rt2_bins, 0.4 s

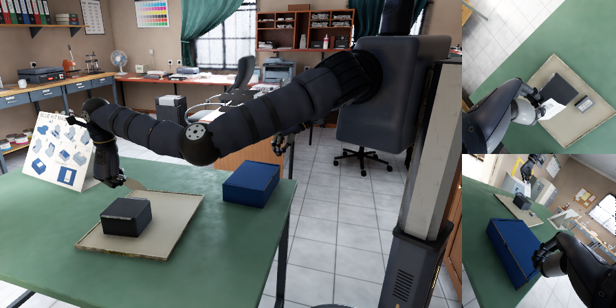R 452 -89 958, 11 30 -95, 51 80 32, 0, tips 15 42 124, 24 50 125, 5 50 125, -10 42 60, -21 40 55. L 561 540 1029, 29 -62 -73, 30 -66 69, 0, tips 15 -39 124, 23 -51 124, 6 -50 125, -10 -42 56, -22 -42 51. Base. Camera -257 871 1425, 67 -64 -37, -70 -72 -1

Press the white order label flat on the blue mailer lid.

0 170 142 123 141 159 175 255 128 128 128 128 128 128 128 128 128 128 128 128 128 128 128 105 81 129 136 131 33 255 128 128 128 128 128 128 128 128 128 128 128 128 128 128 128 128 128 128
